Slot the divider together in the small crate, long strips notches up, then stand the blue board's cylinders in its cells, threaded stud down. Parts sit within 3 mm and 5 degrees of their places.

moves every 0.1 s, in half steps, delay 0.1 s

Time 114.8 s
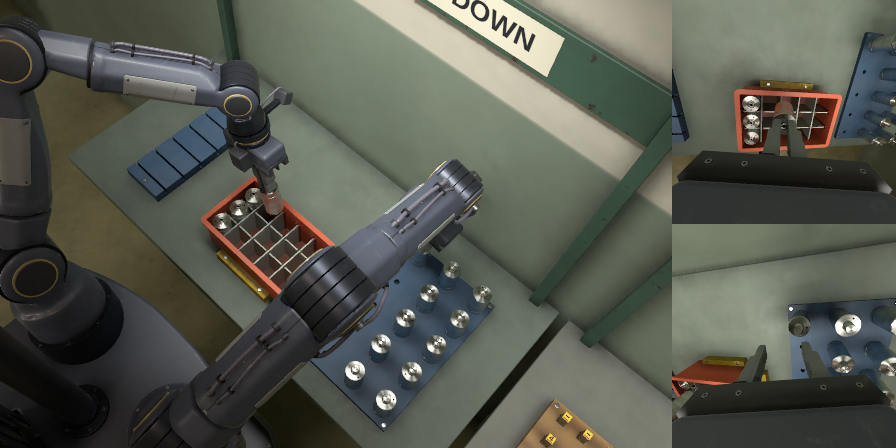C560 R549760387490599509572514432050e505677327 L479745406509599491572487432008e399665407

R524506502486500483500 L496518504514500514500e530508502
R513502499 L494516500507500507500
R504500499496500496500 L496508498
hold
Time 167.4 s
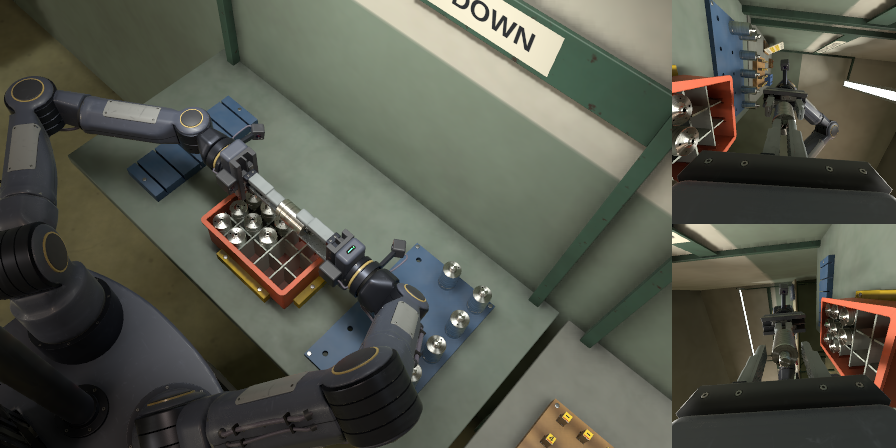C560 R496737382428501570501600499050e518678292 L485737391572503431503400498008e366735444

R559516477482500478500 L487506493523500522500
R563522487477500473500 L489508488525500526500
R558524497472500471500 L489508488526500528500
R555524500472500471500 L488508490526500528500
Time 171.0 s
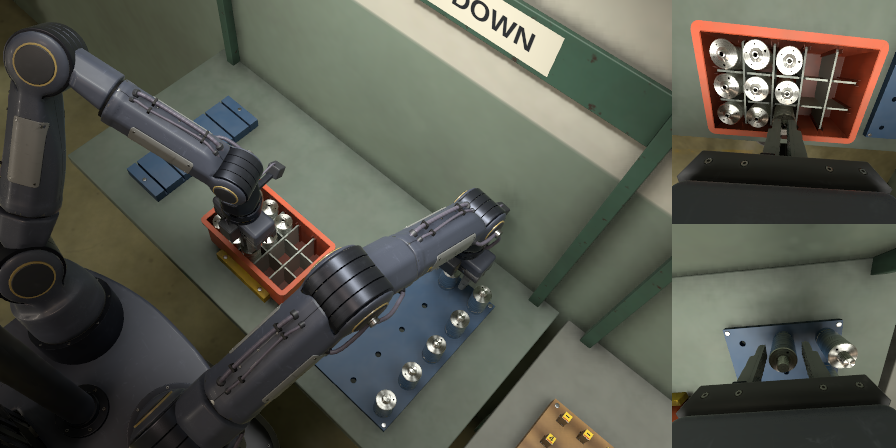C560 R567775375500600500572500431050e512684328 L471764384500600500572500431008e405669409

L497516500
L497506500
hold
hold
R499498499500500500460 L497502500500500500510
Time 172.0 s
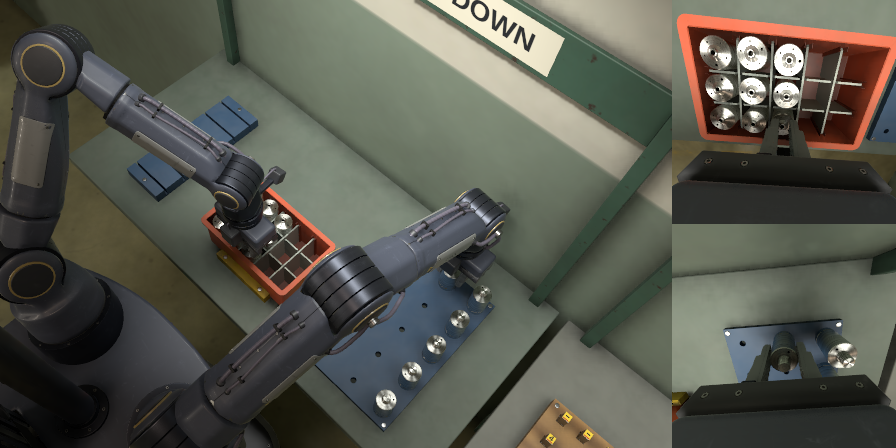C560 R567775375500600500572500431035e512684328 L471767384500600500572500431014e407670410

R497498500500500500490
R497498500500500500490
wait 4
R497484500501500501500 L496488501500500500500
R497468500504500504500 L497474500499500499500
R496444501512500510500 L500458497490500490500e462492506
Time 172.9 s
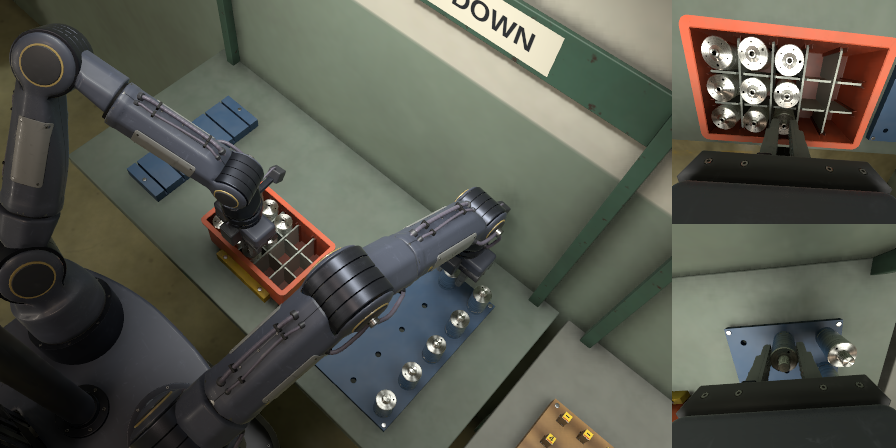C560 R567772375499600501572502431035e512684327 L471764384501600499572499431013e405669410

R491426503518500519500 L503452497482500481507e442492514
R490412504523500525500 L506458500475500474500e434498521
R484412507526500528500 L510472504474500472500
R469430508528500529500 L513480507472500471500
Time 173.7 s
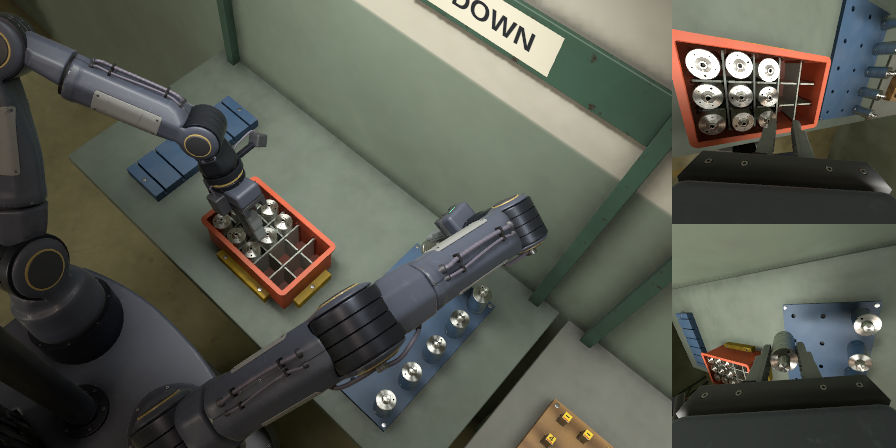C560 R553749378465587535563550440035e514677310 L475753386535587466563451440020e383672419

R418486509528500529500 L510482507472500471500
R416484508528500529500 L510482507472500471500e456564553
R418484506528500529500 L511480509472500471500
R418484506528500529500 L511478509471500470500
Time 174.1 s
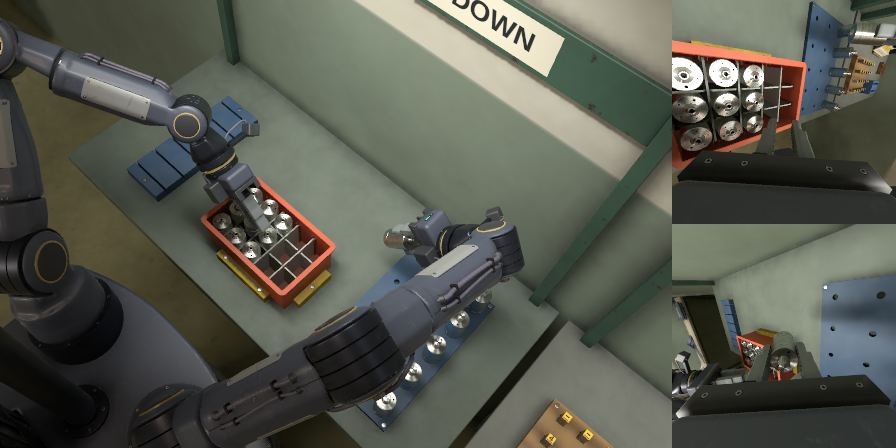C560 R536746380449570550550572452035e513674302 L478749388552570450550428452020e374684429

R419484508528500529500 L510478510472500471500
R422482505528498529500 L508478509472500471500
R422482505528498529500e503502483 L508478509472500471500
R421482504528500529500 L510478510472500471500
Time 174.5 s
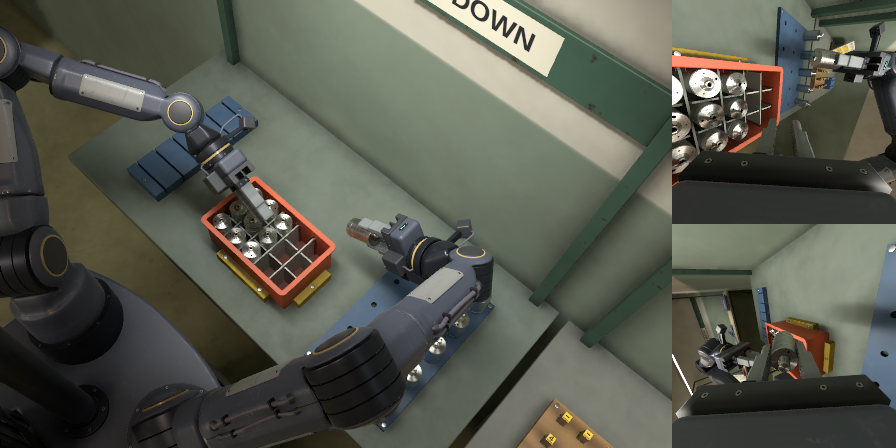C560 R522743382438549560536587466035e513674297 L480745389563549439535413466020e368697436

R422482505528500529500 L507478510472500471500
R422482502528500529500 L507476510472500471500
R424482504528498529500 L507476510472500471500
R428482502526498528500 L507478510474500472500
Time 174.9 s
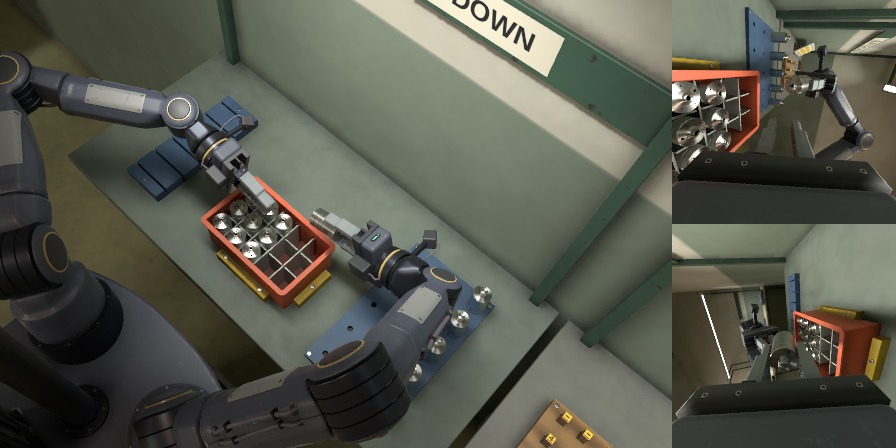C560 R504740383430520568515598487035e515675293 L482740392570520432514402486020e363724443

R435484501523500525500 L505480511477500475500
R452486502518500519500 L504484507482500481500
R469490499511500512500 L501490501489500488500
hold
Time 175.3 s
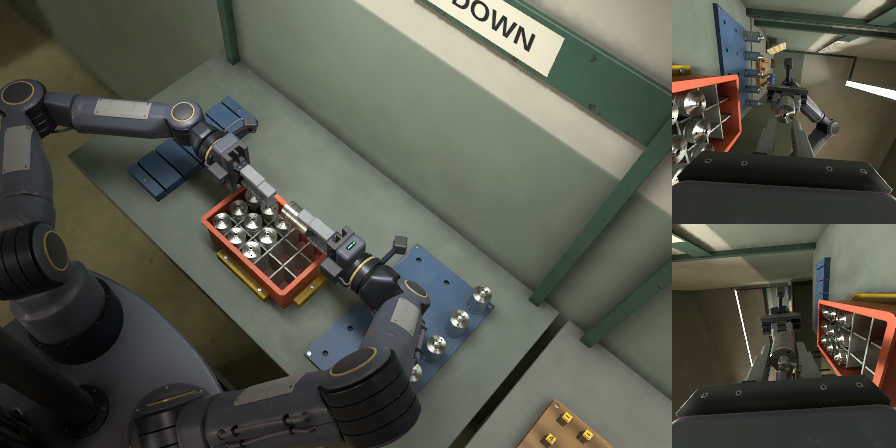C560 R494737384428501570501600500035e518679293 L483737394572501431500400500020e363740443

R494498497501500501500
L499498499
R499498499
L500498497
L509498489
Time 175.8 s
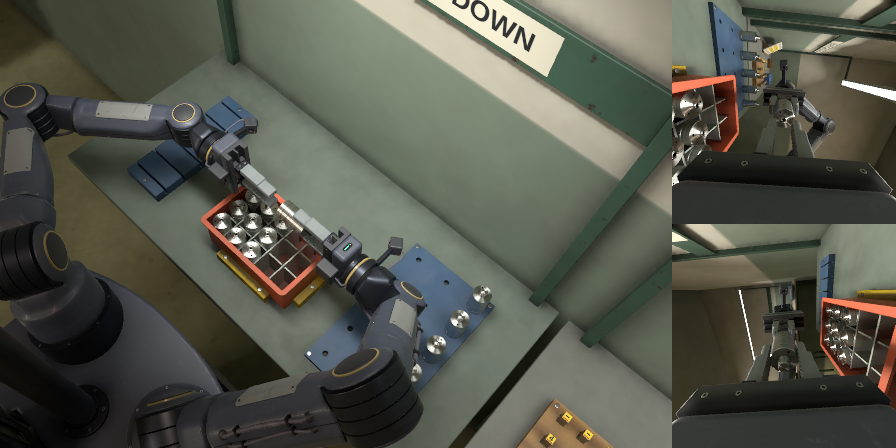C560 R493737384428500570500600500035e518679293 L483737394572500431500400500020e363740443

L516500482
L519500479
L516498482
L510498485
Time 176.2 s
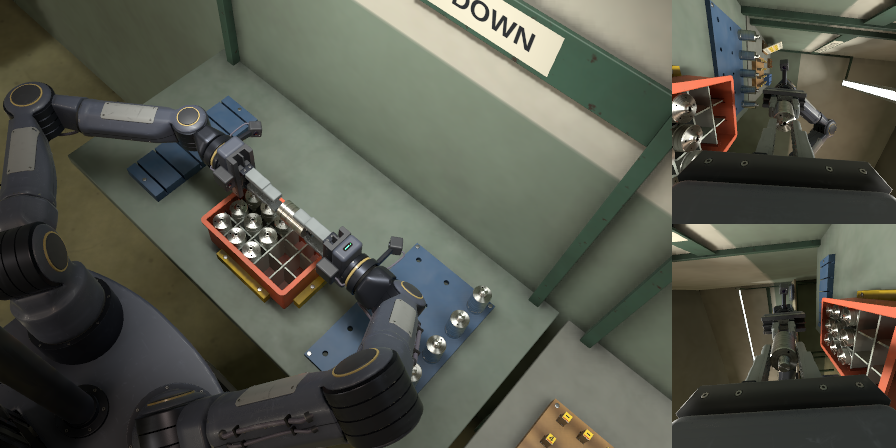C560 R493737384428500570500600500035e518679293 L486737391572500430500400500020e367740444

L507500490
L504500493
hold
hold
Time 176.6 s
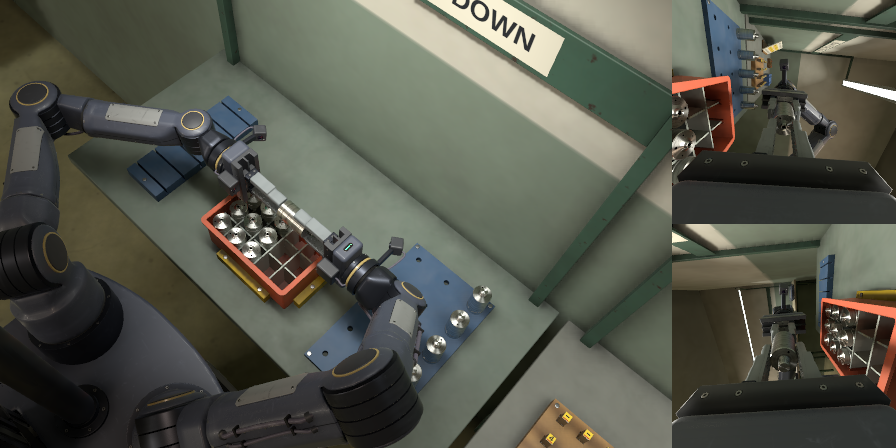C560 R494737384428500570500600500035e518679293 L487737390572500431500400500020e368740444

L499498496499500499479
hold
hold
hold
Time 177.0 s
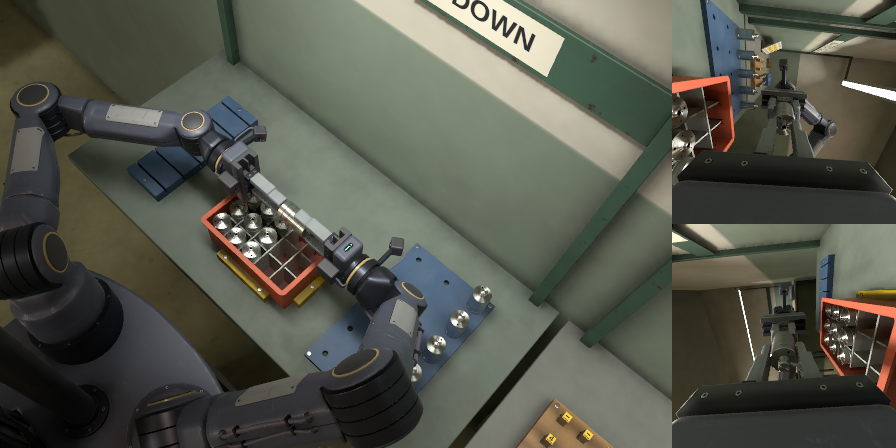C560 R494737384428500570500600500035e518679292 L487737390572499431500400501019e368741444

hold
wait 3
R496498501500500500515
hold
hold
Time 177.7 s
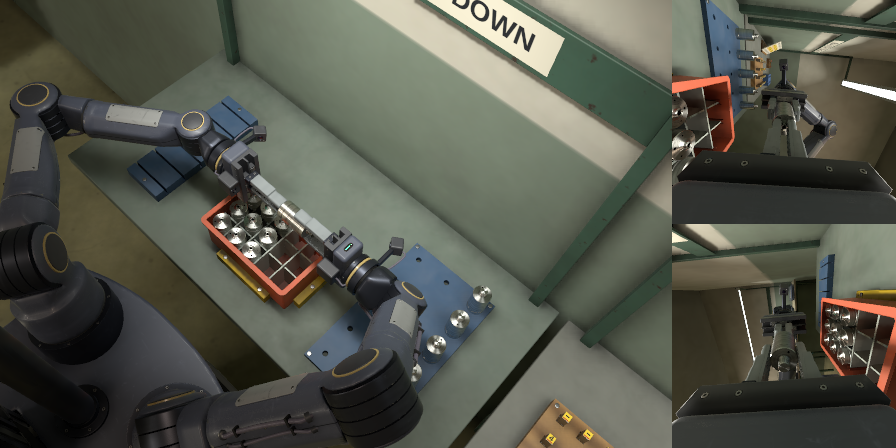C560 R494737384428501570500600500039e518679293 L487737390572499431500400500008e368741444

hold
hold
hold
R503500492 L494498506501500501500
R513500482 L487500512
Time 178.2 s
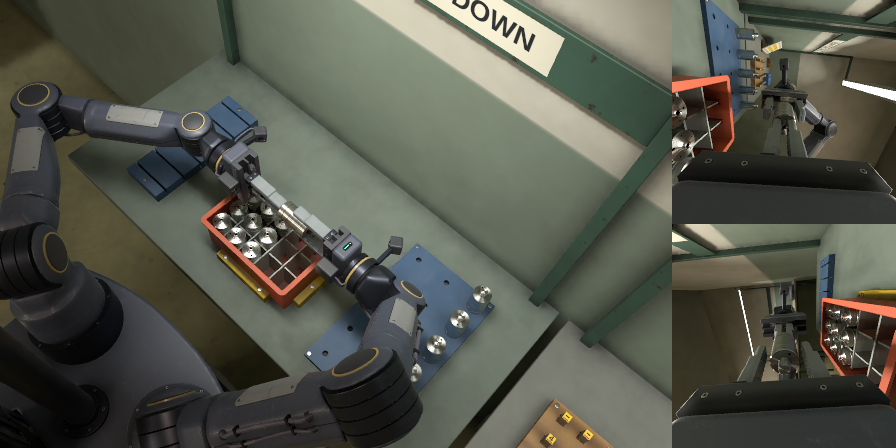C560 R493737384428500570500600500050e518679293 L487737389572500430500400500008e368740444

R526502467496500496500 L486500514507500507500
R537510451489500488500 L494504506517500515500
R540516440482500481500 L504506499523500522500e511410500
R534522440477498475500 L509508495525500526500
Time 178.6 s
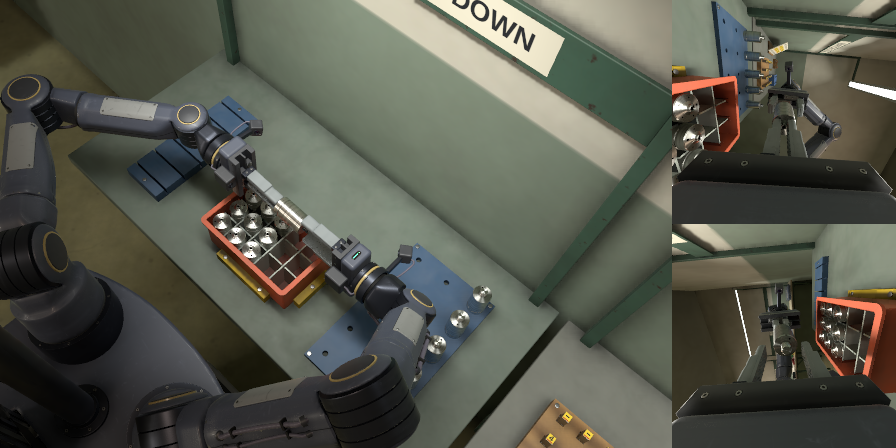C560 R499738377428508569505600495050e515676288 L486738392571511431507401492008e367728444

R528524443472498471500 L510508496526500528500
R527524444473500468500 L510508496528500529500
R527524441473500468500 L509508497528500529500
R526524443472500471500 L507506496526500528500
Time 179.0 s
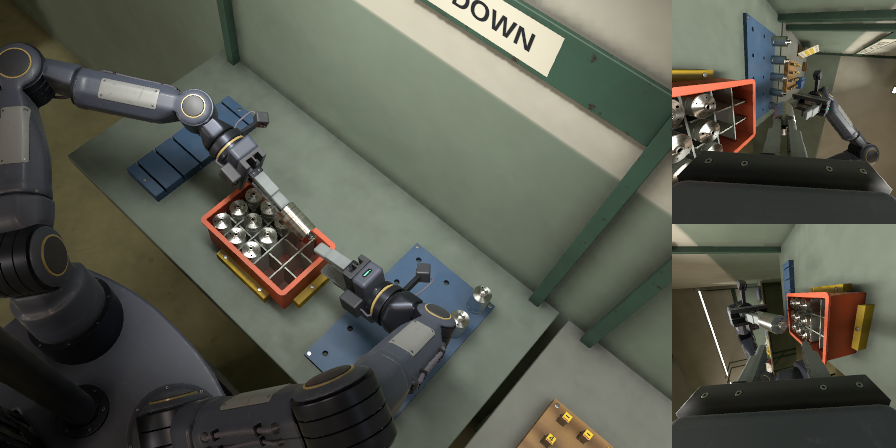C560 R506743365433534565525594477050e506668284 L488740391566538435527407474008e373705440

R528524443471500470500 L506506497528500526500
R528524443472500471500 L507506499529500528500
R527522441472500471500 L507506499528500529500
R528522440472500471500 L507506499526500528500
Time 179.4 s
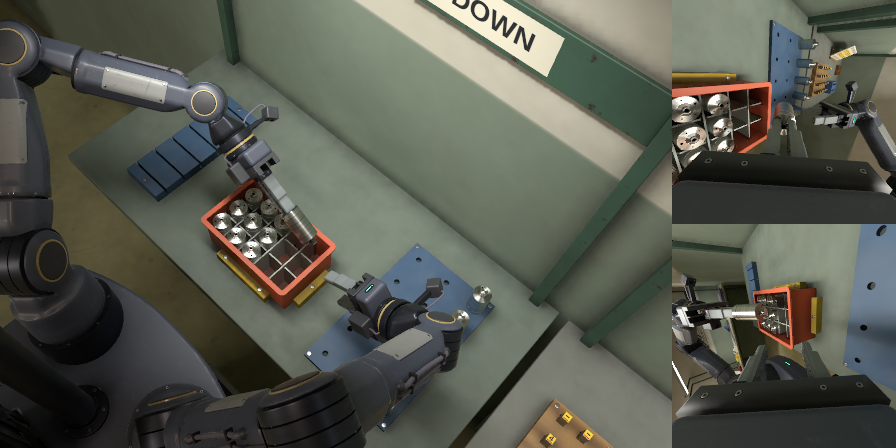C560 R511748355441557557541582461050e500664282 L490742391558559444542419459008e380691434

R530522441471500470500 L506504500526500528500
R530522441471500470500 L504504502528500526500
R530522439471500470500 L504502502529500528500
R530520439471500470500 L503504500528498529500e553474466
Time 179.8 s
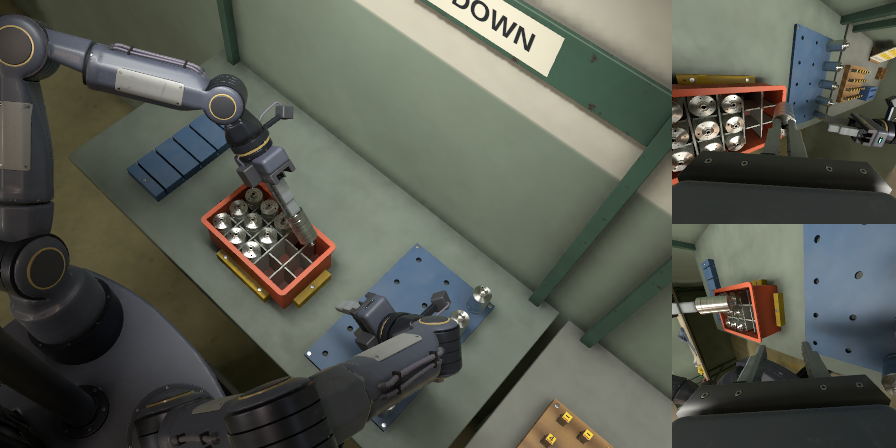C560 R518753341458580542558560444050e491659279 L491743391542581459558442443008e393676422

R530518441472500471500 L504502502526498528500
R531518440472500471500 L504504502526500528500
R531518440472498471500 L504502502528500526500
R530518439470500471500 L503500500528500526500
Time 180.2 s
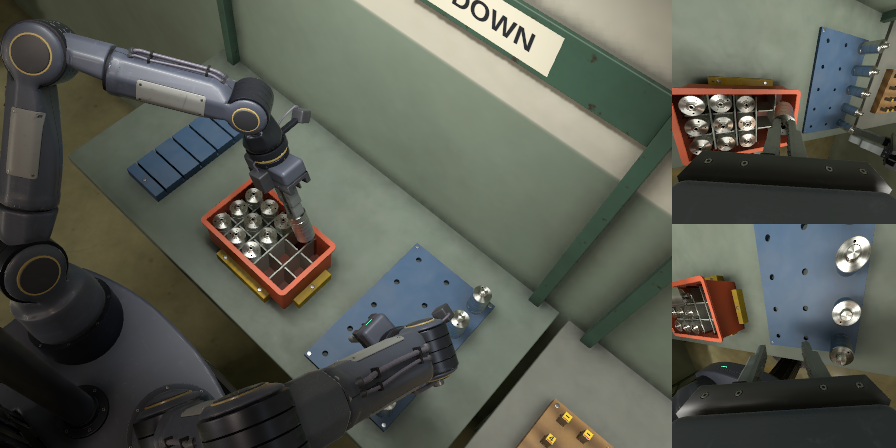C560 R525758329476594524568535435050e486657277 L493744391524594477568467434008e404673415

R528516443472500471500 L501502501526500528500
R528514446474500472500 L501508501525500526500
R522510454479500478500 L500514503519500520500
R514506468485500484500 L499518501515500513500
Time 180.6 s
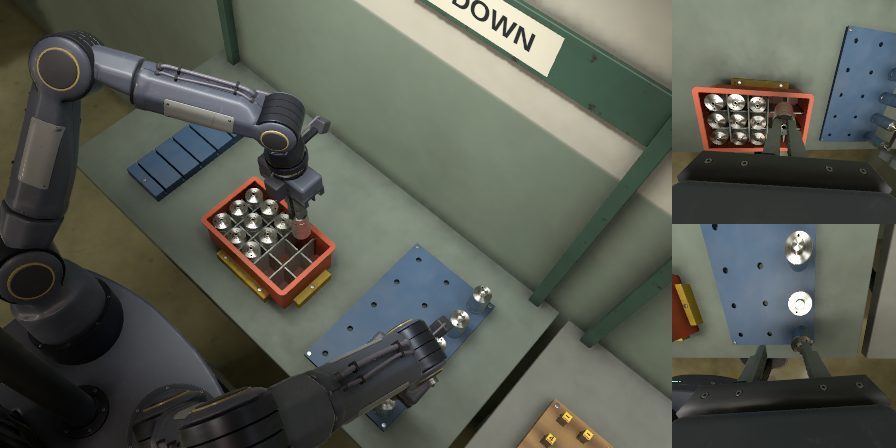C560 R530761318493599508572511431050e484656276 L493745392507600493572490431008e413673410

R506502483492500491500 L496516501507502507500
R502500493 L496508501503502503500
R499498499499500499500 L497502500500500500500
hold
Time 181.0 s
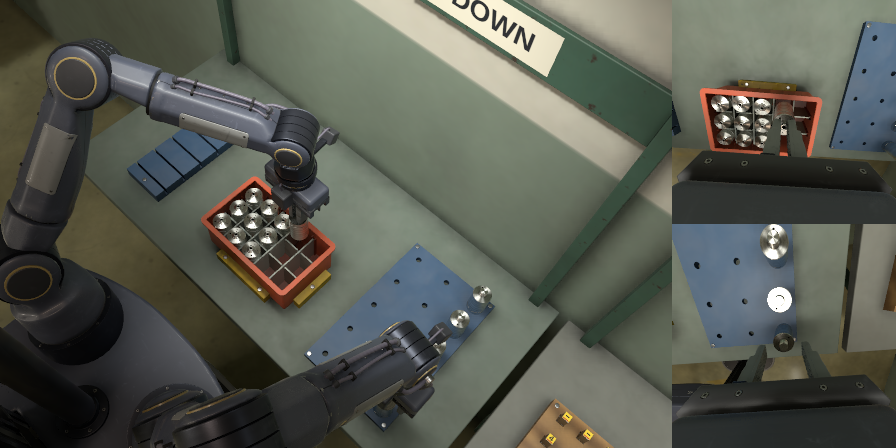C560 R533762314500600501572500431050e483656275 L493749392500600500571500430008e418674408

hold
R497512500 L497508500
R497526500 L496518501
R497544497 L496532501
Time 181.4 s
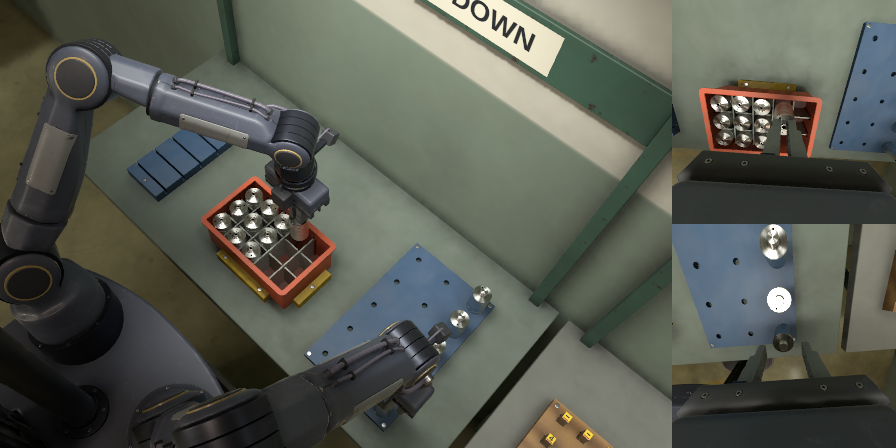C560 R533764314500600500572500431050e484656276 L493750392500600500572500430008e418674408

R499552499 L497538500
R497550500 L497542500
R497536500 L499546499e514518512
R497516500 L497544500e515520513
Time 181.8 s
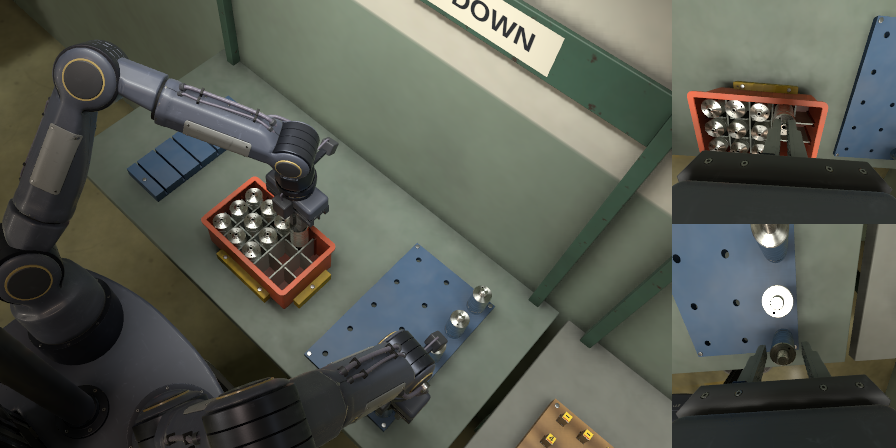C560 R533773314500600500572500431050e489658279 L493757392500600500572500430008e420676409

L497538500
L497528500
L497518500
hold
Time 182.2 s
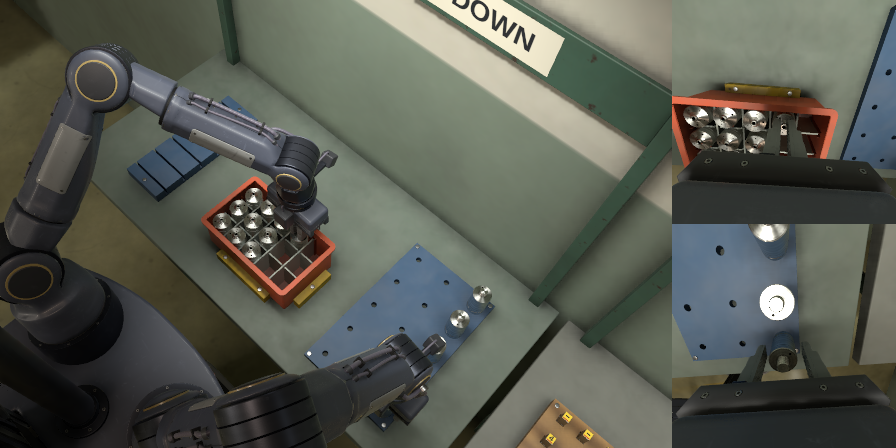C560 R533775314500600500572500431050e491658280 L493766392500600500572500430008e422679411

hold
R497498500500500500460 L497500500500500500510
R499498499500500500460 L497500500500500500505
R499498499500500500460
hold
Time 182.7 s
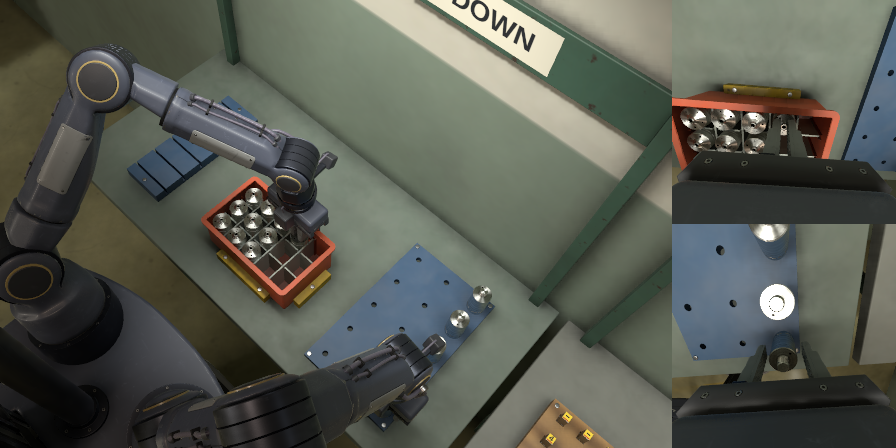C560 R533775313500600500572500431047e491658280 L493767392501600500572499430018e422679411

R497498500500500500460
hold
hold
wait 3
R497486500 L499488499
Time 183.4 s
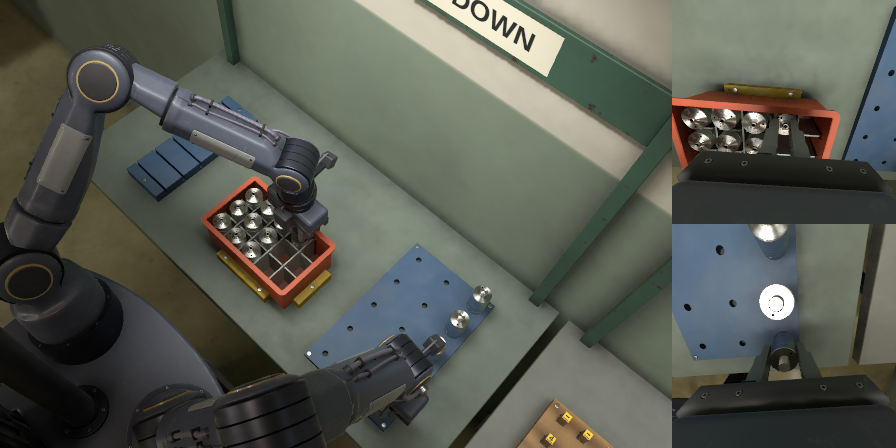C560 R533775313500600500572500431035e491659280 L493766392500600500572500430014e422679411

R497470500503500503500 L499472499497500497500
R494446503511500512500 L500456497490500490500
R493428504518500519500 L499452496482500481508
R491414508523500525500 L496460496475500474500
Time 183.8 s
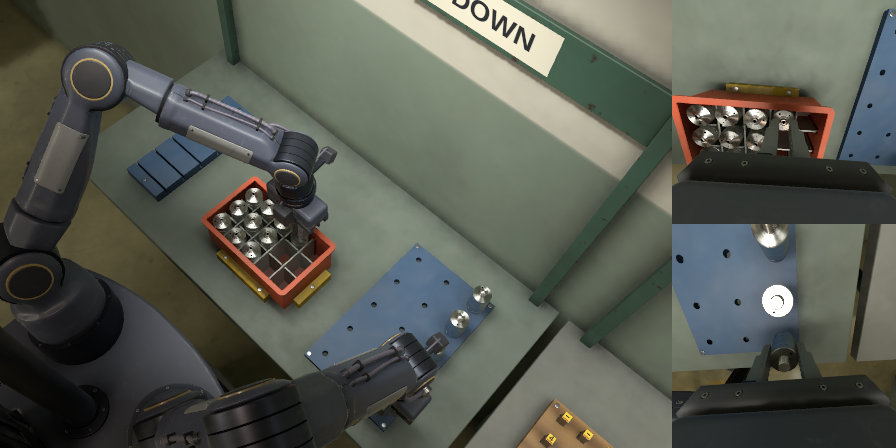C560 R532768314495600505572507431035e486657277 L494761392505600496572494430013e417677412

R487412515526500528500 L493470498472500471500
R478428529528500529500 L492480500472500471500
R469446546529500530500 L490482501472500471500e432514542
R460466563529500530500 L489482500471500470500
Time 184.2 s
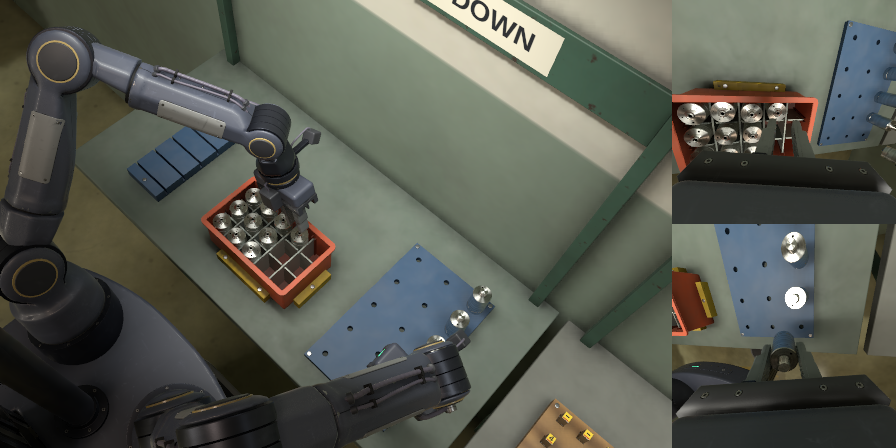C560 R529752318476594523568533435035e484656275 L493755392524594477568467434021e403677419

R456480572528500529500 L489482500471500470500
R456486575526500528500 L489482500472500471500
R454486577528500529500 L489480500472500471500
R454484577529500528500 L489480500471500472500
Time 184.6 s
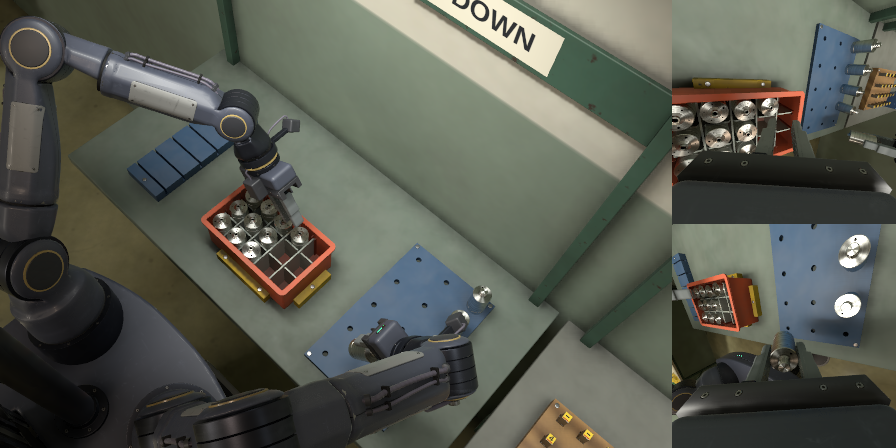C560 R521748333458581540558559444035e489658277 L491751392543581460558441443021e390682427

R454484574528500529500 L489480500471500472500
R454484574528500529500 L487480501472500471500
R456484575528500529500 L487478501472500471500e444582545
R457482574528500529500 L487478501472500471500e449592543
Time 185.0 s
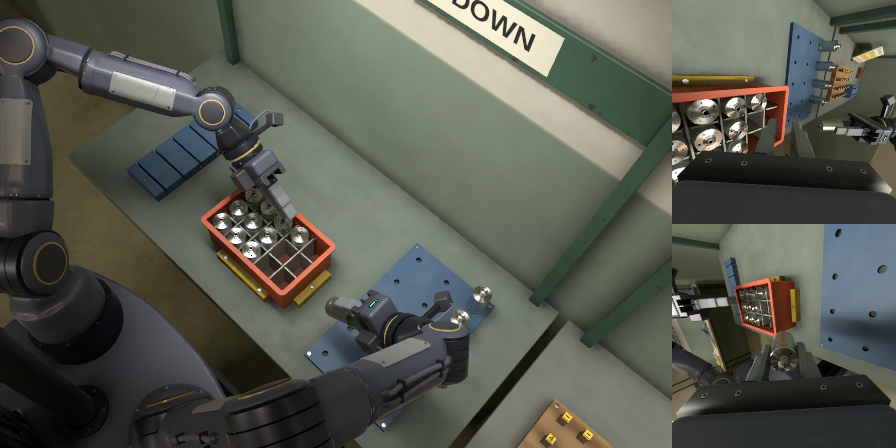C560 R512745349443561554544579458035e497661281 L489747392557562446544421457021e379695436

R457482574528500529500 L487478501472502471500e452596537
R457482571528502529500 L487478504472500471500
R457482571528502529500 L486476502471500470500
R460480571528500529500 L486476502472500471500
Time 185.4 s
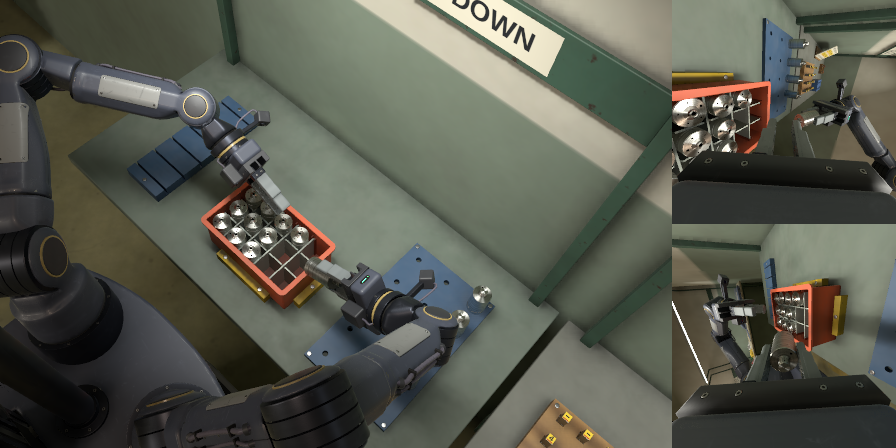C560 R504742364433537564526593474035e505667285 L486743393567537436527407474021e369715442

R460480571528500529500 L486476502472500471500
R463482566528500526500 L486478502474502472500
R465484559525500523500 L486480502477502475500
R475488543517500517500 L490486501482500481500
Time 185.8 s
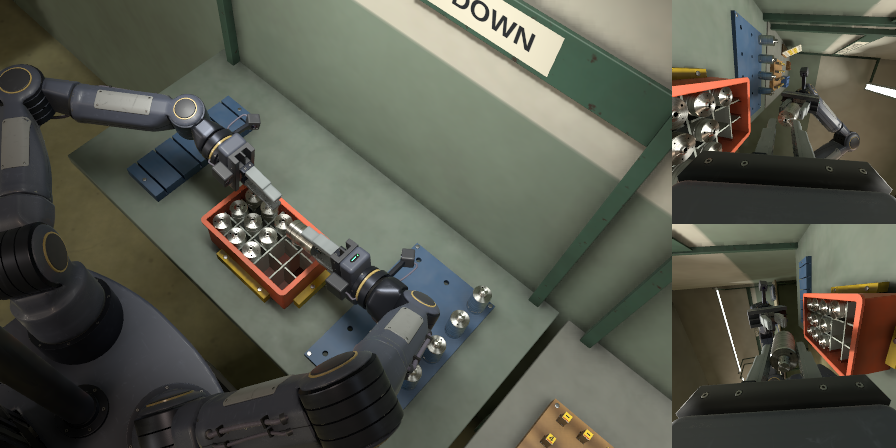C560 R496738379428510569508599493035e515675292 L484738394571510431507401493021e364736444

R484492526511500512500 L493490498489500488500
R493494510 L496494498494500494500
hold
hold
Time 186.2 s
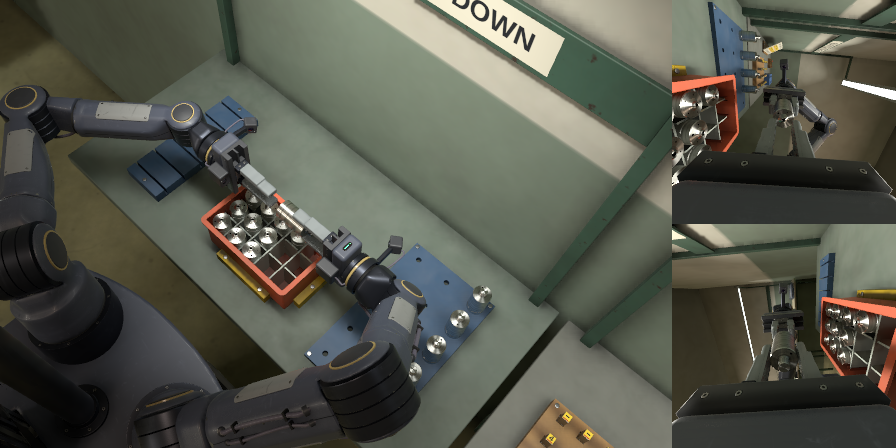C560 R493737384428500569501600500035e518678294 L483737394572500431500400500021e363742443

hold
L509500489
R499498499501500501500 L517500481
L519500476
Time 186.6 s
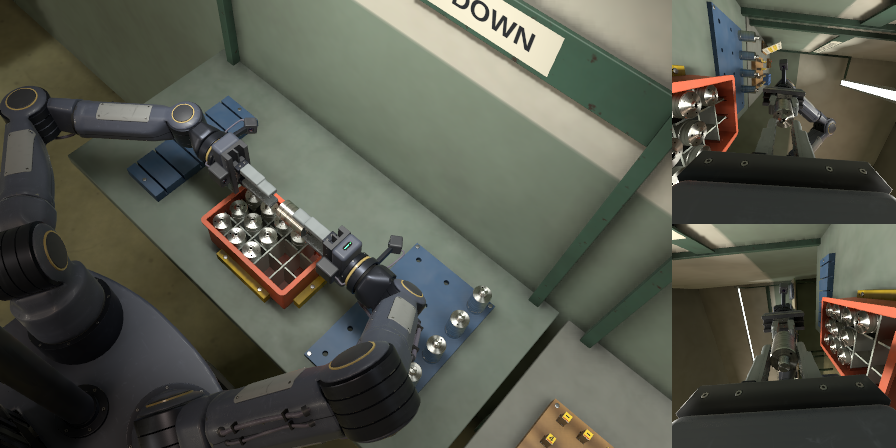C560 R493737384428501569501600500035e518678294 L483737394572499431500400500021e363742443

L516498482
L512498486
L507498490
hold
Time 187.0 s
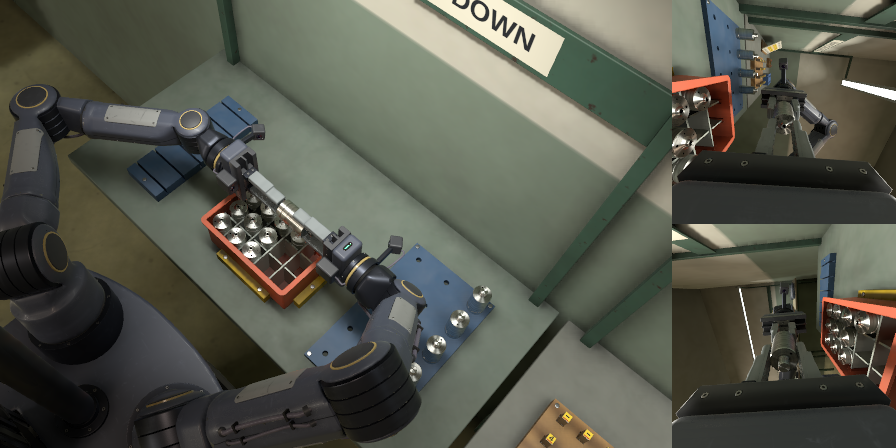C560 R493737384428500569500600500035e518678294 L487737390572500431500400500021e368742444

R496498498500500500500
hold
L502498496500500500478
hold
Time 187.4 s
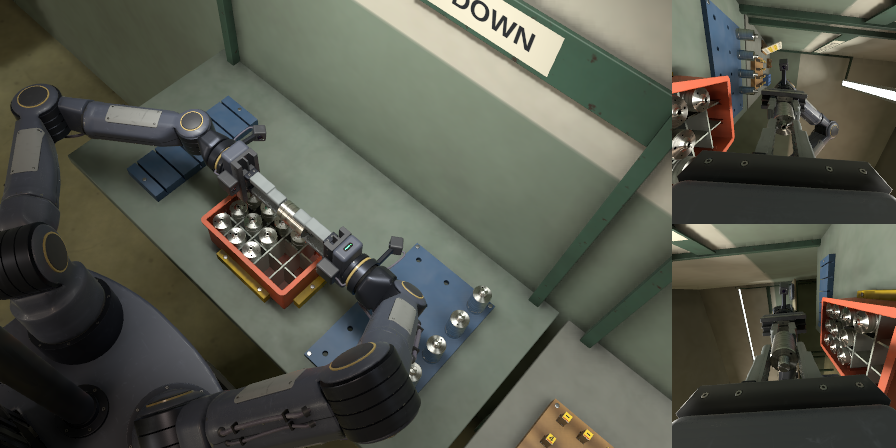C560 R493737384428500569500600500035e518678294 L487737390572500431500400500021e368742444

hold
L499498496
hold
hold
hold
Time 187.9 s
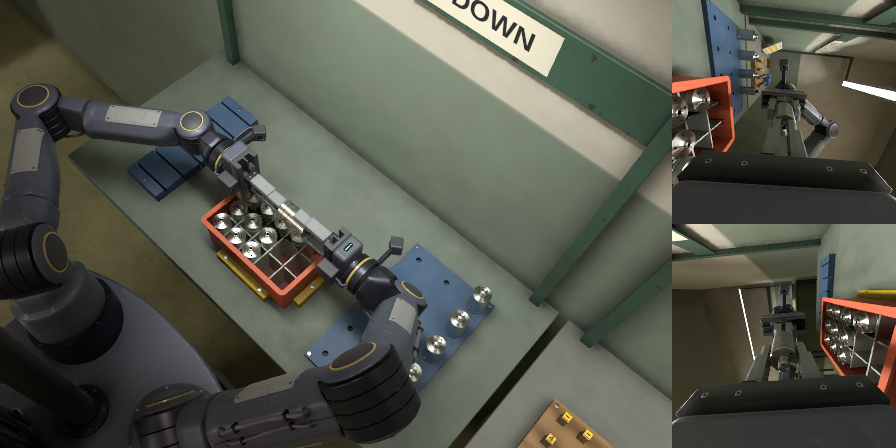C560 R493737384428500569500600500035e518678294 L487737390572500431500400500008e368742444

hold
R497498500500500500515
hold
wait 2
R503500494 L494498503
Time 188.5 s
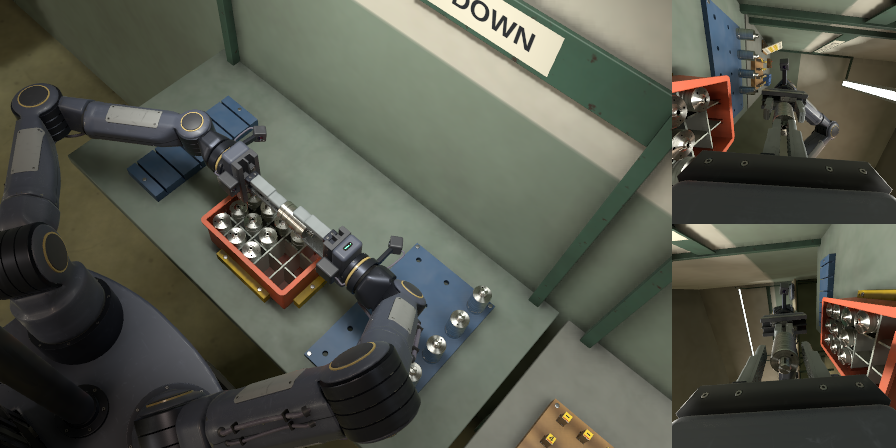C560 R493737384428500569500600500050e518678294 L487737389572500431500400500008e368742444

R513500485 L486498511501500501500
R526504470496500496500 L484500512507500507500
R539510454489500488500 L491504503517500515500
R547516447481500480500 L499506493523500522500
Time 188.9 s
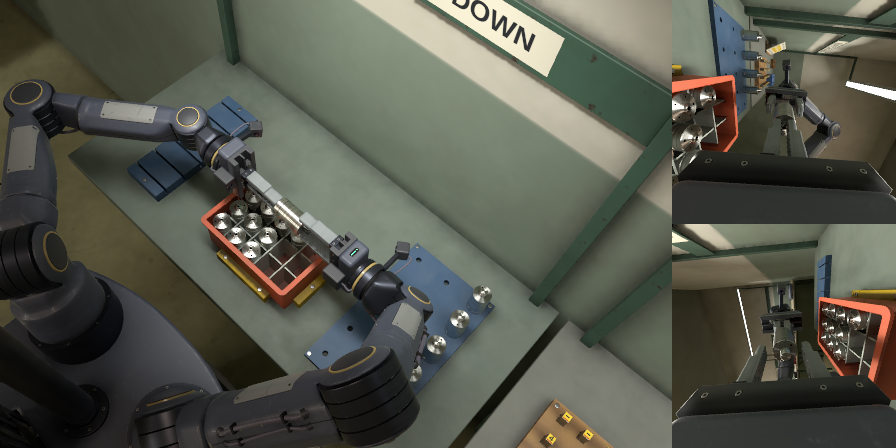C560 R498738379428505569504600497050e516677291 L485738391572508431505400495008e366734444

R545520449475500474500 L502508487525500526500
R539524451472500471500 L503508489526500528500
R535524453472500471500 L503508489528500529500e527388479
R537524454472500471500 L502506490528500529500
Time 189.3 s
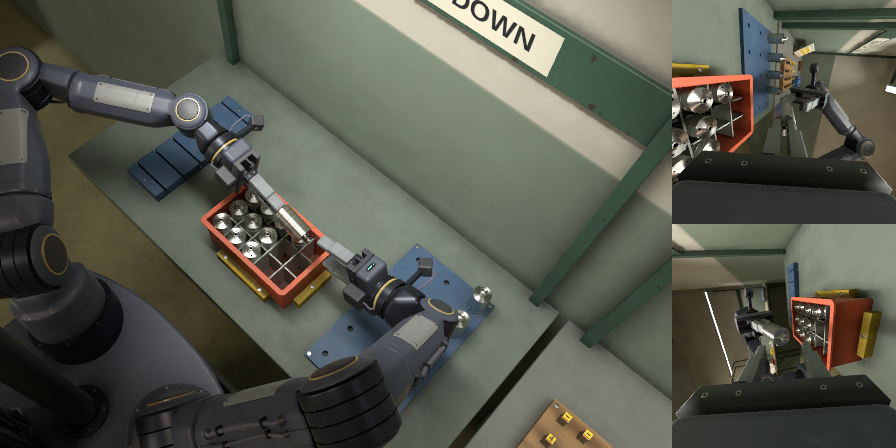C560 R506742370431528567520596481050e511672288 L486739390568531434522405478008e368717443

R537524454472500471500 L502508490526500528500
R537524454472500471500 L500508492526500528500
R539524451471500470500 L500508492528500529500
R539522451471498470500 L500506492528500529500
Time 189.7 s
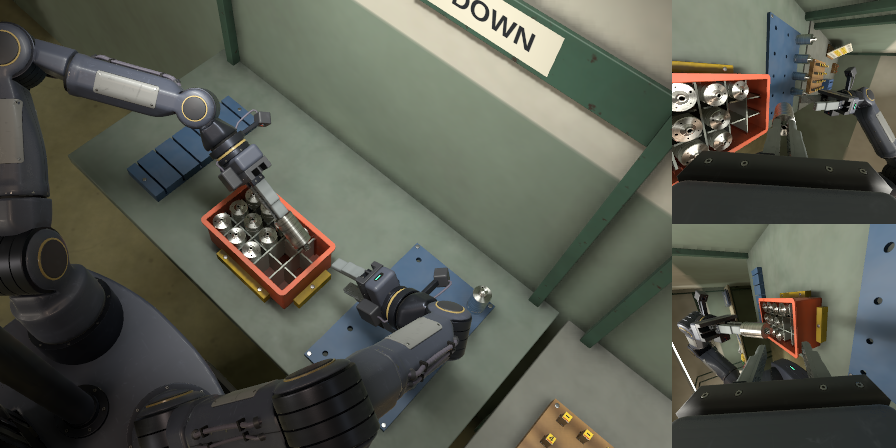C560 R515748359441557557541582460050e503666286 L487742388558559444543420459008e377690433

R539522451471498470500 L499504493528500526500
R539522451472500471500 L499504493528500526500
R539522451474500470500 L497504494526500528500
R539520451472500471500 L499504493526500528500
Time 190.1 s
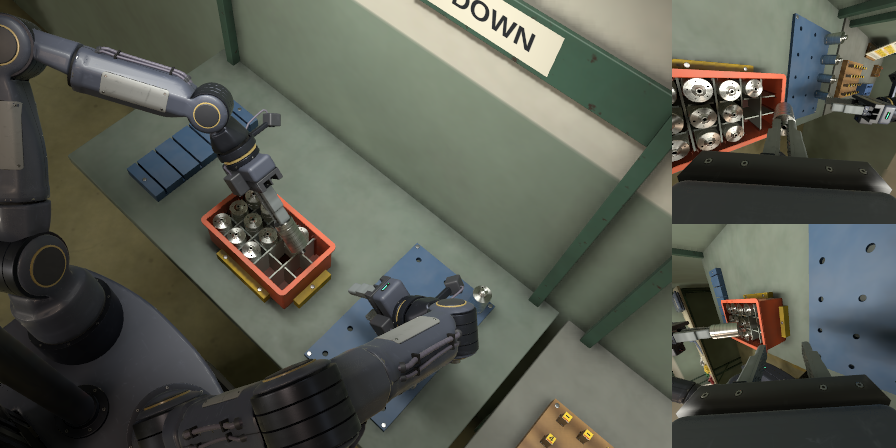C560 R524753349455578543556563446050e499662285 L487743386543579458557439445008e386677423

R539520451472500471500 L497504494526500528500
R541520450471500470500 L497504494529500528500
R541520450471500470500 L497502494529500528500e555482470
R541518450471500470500 L497500494528500529500
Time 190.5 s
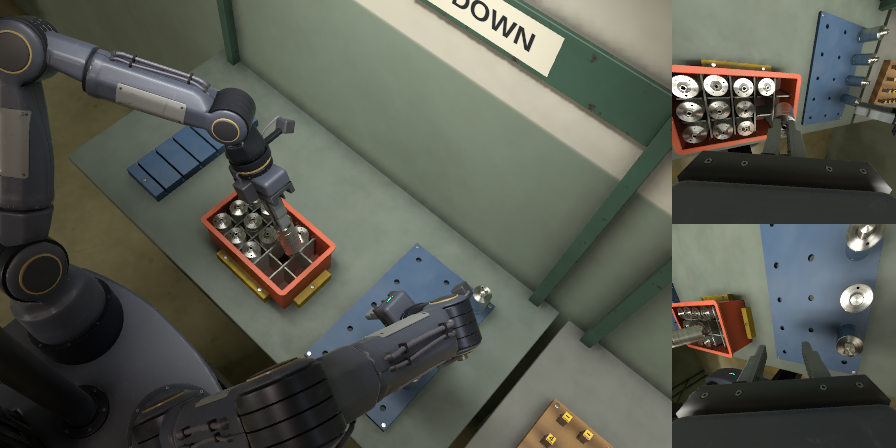C560 R531757340470591528566541437050e496661285 L487744385528592473566461436008e394672417

R541516450472500471500 L496502496526498528500
R539516451472500471500 L496504496525500526500
R535514453474500472500 L496508496525500523500
R529510461478500477500 L497512497521500522500
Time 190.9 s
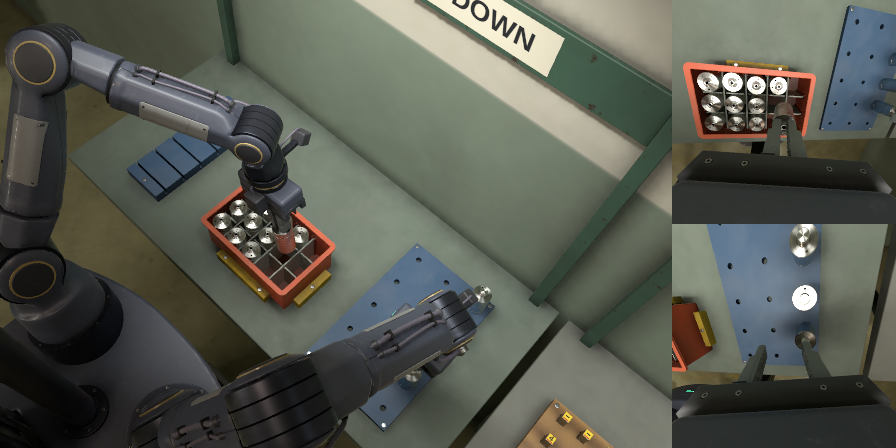C560 R540761330490599509571514431050e494659285 L486745385509599491571487431008e405669411

R520506475486500486500 L496518498514500514500
R512502486492500491500 L494518500508500509500
hold
R497498497
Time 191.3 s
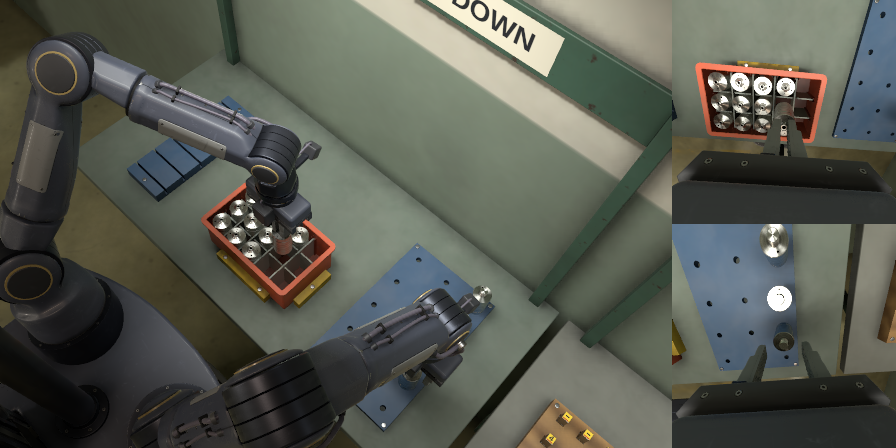C560 R544762325500600500572500431050e493659286 L486749384500600501572501431008e414670407

hold
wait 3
R496498501 L497498500
L496498501
hold
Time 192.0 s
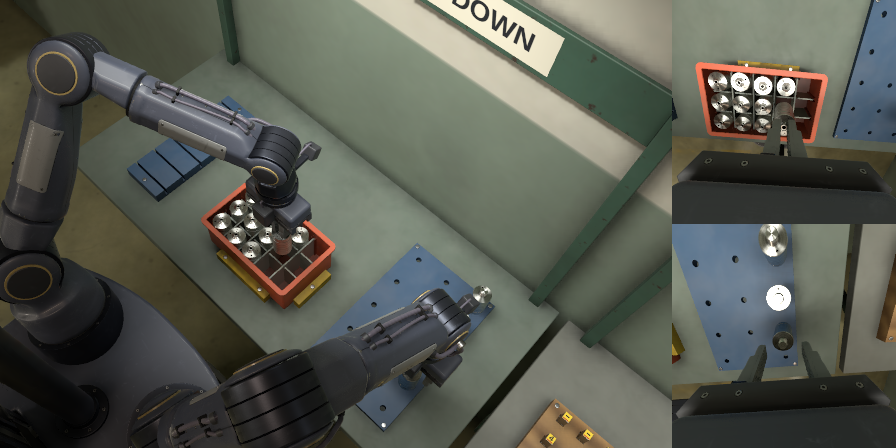C560 R544762325499600500572500431050e493659286 L486749384500600500572500431008e413670407

hold
hold
R499510501 L499508499
R497524503 L497520500
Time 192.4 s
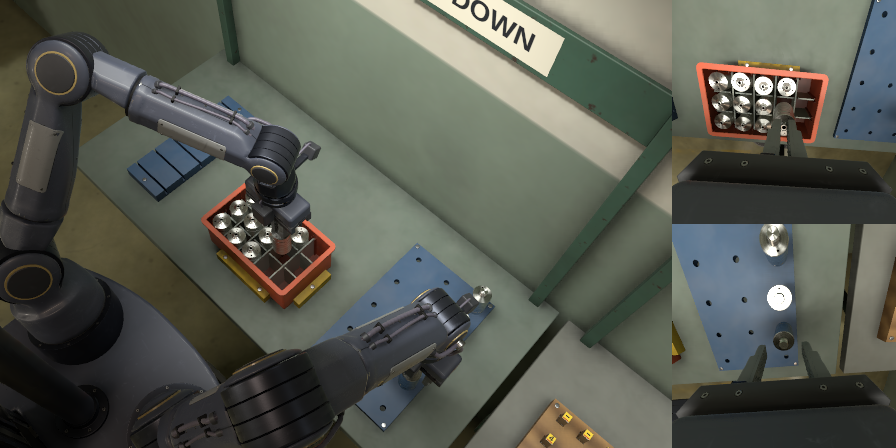C560 R544763326500600500572500431050e493659286 L486749385500600500572500431008e413670407

R497544503 L497532500
R499554501500500497500 L497538500
R499550499 L499544499
R497536497 L497546500e515520513
